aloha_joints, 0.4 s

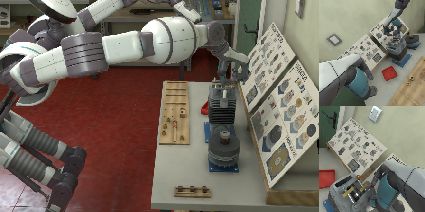R joints -17 139 58 90 100 -48 26, 883 -178 236, 3 1 -100, 93 36 3, 3, tips 24 40 134, 27 73 136, 9 55 82. L joints 147 54 -85 113 85 -76 42, 720 157 285, 0 0 -100, -94 34 0, 11, tips 21 -36 153, 23 -80 155, 9 -54 93. Torso joints 273. Base. Camera 686 -1513 896, -5 87 -49, 100 5 -1
[2.569, 0.941, -1.490, 1.972, 1.492, -1.334, 0.737, 0.09, 0.021, -0.036, 0.153, 0.023, -0.080, 0.155, 0.009, -0.054, 0.093, -0.301, 2.425, 1.015, 1.577, 1.750, -0.842, 0.454, 0.03, 0.024, 0.040, 0.134, 0.027, 0.073, 0.136, 0.009, 0.055, 0.082, 0.273, 0.000, 0.000, 0.000]

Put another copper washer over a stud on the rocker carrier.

[2.569, 0.941, -1.490, 1.972, 1.492, -1.334, 0.737, 0.09, 0.021, -0.036, 0.153, 0.023, -0.080, 0.155, 0.009, -0.054, 0.093, -0.299, 2.428, 1.010, 1.581, 1.741, -0.839, 0.471, 0.00, 0.024, 0.044, 0.132, 0.027, 0.070, 0.134, 0.009, 0.055, 0.084, 0.273, 0.000, 0.000, 0.000]
